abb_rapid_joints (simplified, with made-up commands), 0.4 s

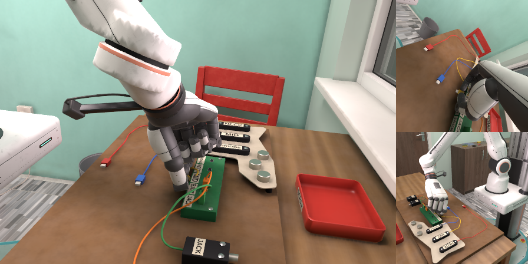R joints 18 18 118 -111 -67 48, 541 -8 785, 28 2 -96, -6 100 1, 0, tips 24 51 154, 26 80 157, 9 61 96, -14 57 86, -30 57 78. Torso joints 397. Base. Camera 622 -515 1106, -12 91 -40, 99 15 6
MoveAbsJ [18.5,18.3,117.9,-111.3,-67.3,47.9], v10, fine, tool0;
g_MoveTo 0.0;
Set_thumb [24.2,50.7,154.3];
Set_index [25.7,80.4,156.7];
Set_middle [9.3,61.4,96.2];
Set_ring [-13.6,57.1,86.3];
Set_little [-30.2,57.4,77.9];
Set_torso [396.6];
Set_base [0.0,0.0,0.0];

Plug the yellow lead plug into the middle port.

MoveAbsJ [17.9,16.5,117.5,-115.1,-72.3,50.3], v60, fine, tool0;
Set_thumb [25.1,56.7,152.4];
Set_index [26.3,75.5,154.5];
Set_middle [9.3,62.6,89.7];
Set_ring [-14.5,58.8,80.9];
Set_little [-30.1,59.2,72.9];
Set_base [-0.1,0.0,0.0];
